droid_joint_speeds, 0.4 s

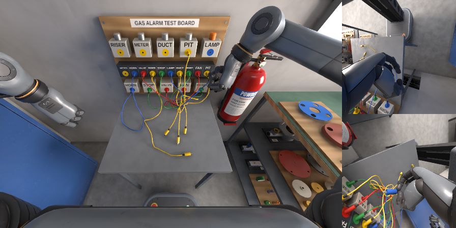R joints 72 80 -57 99 -62 83 10, 537 -159 1003, 56 56 -61, -71 -6 -70, 0, tips 15 39 108, 24 52 110, 6 44 69, -13 41 62. L joints 82 127 -82 125 -66 69 56, 408 372 955, 62 31 -73, 44 63 64, 6, tips 18 -30 108, 25 -62 109, 6 -44 75, -13 -40 67. Torso joints 532. Base. Head 0 50. Camera 127 0 1283, 65 0 -76, 0 -100 0

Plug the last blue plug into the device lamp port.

[0.32, -0.36, -0.11, -0.72, -0.27, 0.20, -0.99, 1.00, 0.000, 0.006, -0.005, 0.000, -0.006, -0.004, 0.000, 0.000, 0.000, 0.000, 0.000, -0.002, 0.00, 0.00, 0.01, 0.00, 0.00, 0.01, 0.00, 0.93, 0.000, 0.000, 0.000, 0.000, 0.000, 0.000, 0.000, 0.000, 0.000, 0.000, 0.000, 0.000, -0.002, 0.000, 0.000, 0.000, 0.00, 0.00]
